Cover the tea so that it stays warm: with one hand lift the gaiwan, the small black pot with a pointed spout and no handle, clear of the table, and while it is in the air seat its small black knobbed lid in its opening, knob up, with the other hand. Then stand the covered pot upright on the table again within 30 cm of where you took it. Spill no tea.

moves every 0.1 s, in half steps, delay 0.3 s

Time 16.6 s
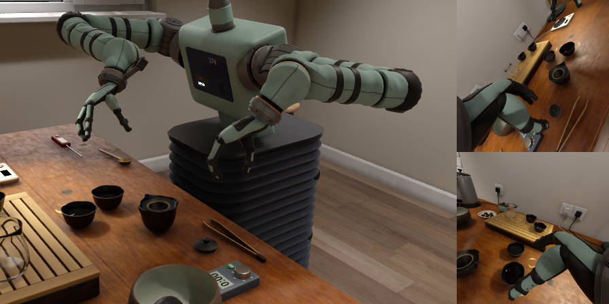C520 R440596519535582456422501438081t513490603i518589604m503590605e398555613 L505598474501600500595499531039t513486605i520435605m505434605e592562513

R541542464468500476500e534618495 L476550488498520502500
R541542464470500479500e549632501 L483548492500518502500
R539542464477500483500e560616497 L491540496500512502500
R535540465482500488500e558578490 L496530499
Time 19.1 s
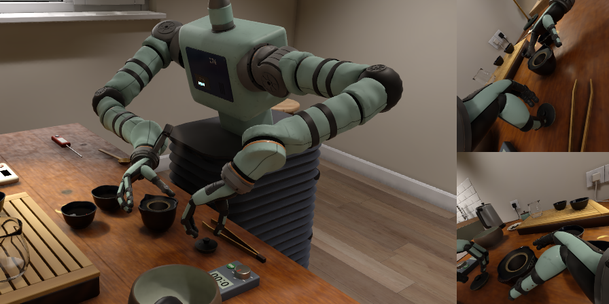C520 R466623492556544430422501437081t513490603i518589604m503590605e424602601 L495627468500600500600500504026t513480604i520442605m505441605e578559502

L502498502t499503501i500499501m500499501
hold
hold
R500498502t500502501i500497501m500497500 L502496502t499500501i500502500m500502501
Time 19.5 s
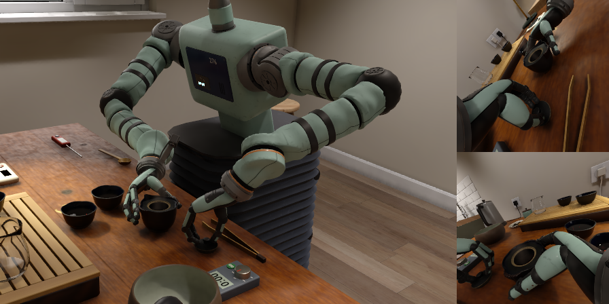C520 R470626488556544430422500438081t513490603i518589604m503590605e429601598 L495630468500600500600500504019t513475603i520444605m505443605e578560502

R502500502t500505501i500495501m500495500e501492494 L502496500t500496500i500506500m500504500
Rm500495500e499490494 Lt500495500m500505500
Rt500505500i500499500m500495500 Lt500495500i500506500m500506500
R500496502t500506500i500501500m500495500 Lt500495500i500506500m500505500
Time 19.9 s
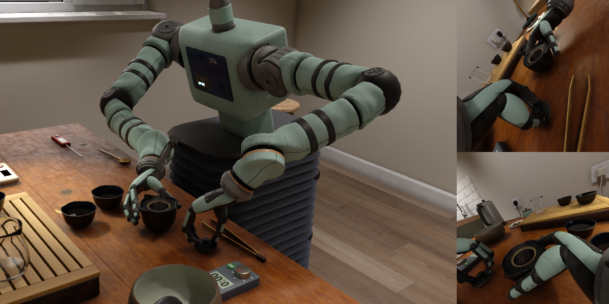C520 R470626488556544430422500438081t513490603i518589604m503589605e429601598 L495630468500600500600500504021t513478604i520444606m505444605e578561502

Rt500506500m500495500 Lt500499500i500506500m500505500
Rt500501500m500495500 Li500506500m500506500
Rm500495500 Li500506499m500506499
Rm500495500 Lm500506499
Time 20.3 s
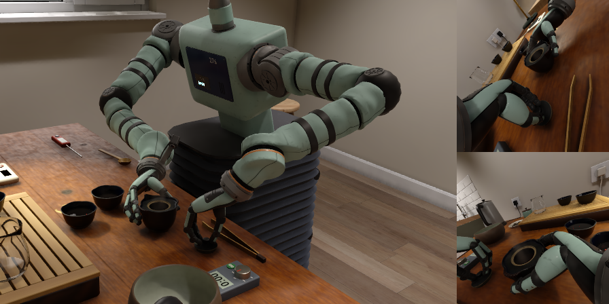C520 R470627488556544430422500438076t513496604i518586605m503583605e428600598 L495630468500600500600500504012t513474605i520451606m505449606e578561502

Rm500495500 Lt500494499m500501500
Rt500508501i500495501m500499500 Lt501488497i499504499m500501499
Rt500514501i500492502m500498500 Lt502482495i498506498m500503498
Rt501518501i500490502m500497500 Lt502482494i498507497m500505497
